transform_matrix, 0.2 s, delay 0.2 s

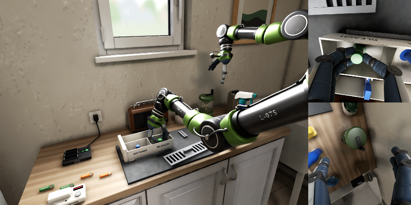R 814 -106 333, 38 5 -92, 92 -15 37, 126, tips 0 -75 146, 12 74 147, -12 74 147. L 688 328 52, -1 -9 -100, -5 99 -9, 10, tips 0 12 142, 12 -17 145, -12 -14 145. Camera 5 574 533, 89 -30 -35, -33 -94 -5
right matrix: 0.126 0.917 0.379 0.814 0.987 -0.155 0.046 -0.106 0.101 0.368 -0.924 0.333; gripper: 0.126; thumb: 0.000 -0.075 0.146; index: 0.012 0.074 0.147; middle: -0.012 0.074 0.147
left matrix: -0.999 -0.051 -0.014 0.688 -0.050 0.995 -0.089 0.328 0.018 -0.088 -0.996 0.052; gripper: 0.010; thumb: 0.000 0.012 0.142; index: 0.012 -0.017 0.145; middle: -0.012 -0.014 0.145

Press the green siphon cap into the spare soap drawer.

right matrix: 0.126 0.918 0.377 0.817 0.987 -0.154 0.046 -0.105 0.100 0.366 -0.925 0.332
left matrix: -0.998 -0.052 -0.023 0.687 -0.050 0.995 -0.088 0.327 0.027 -0.087 -0.996 0.047; gripper: 0.000; thumb: 0.000 -0.013 0.129; index: 0.012 0.007 0.135; middle: -0.012 0.007 0.135
